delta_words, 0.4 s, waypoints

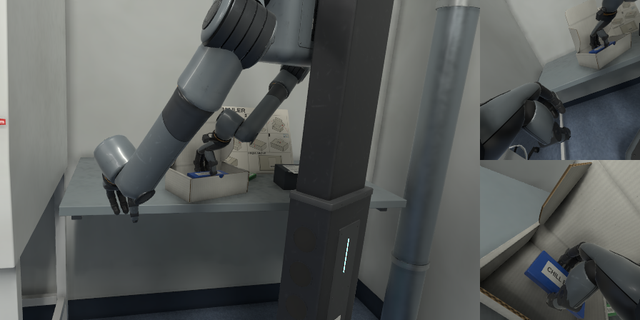R -85 358 1314, 7 100 5, -63 1 78, 53, tips 17 14 124, 27 84 124, 6 84 125, -16 84 122. L -228 345 880, 13 96 26, 47 17 -86, 28, tips 16 -25 124, 25 -68 125, 6 -69 125, -15 -69 121. Base. Camera 1224, 2 22 97, 100 -8 0

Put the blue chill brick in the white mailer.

R right 1 down 47 tipaway 0 close 14t500517497i501491500m500493499r499499500 L near 1 close 1t500500500i500500500m500500500r500501500 B500500500
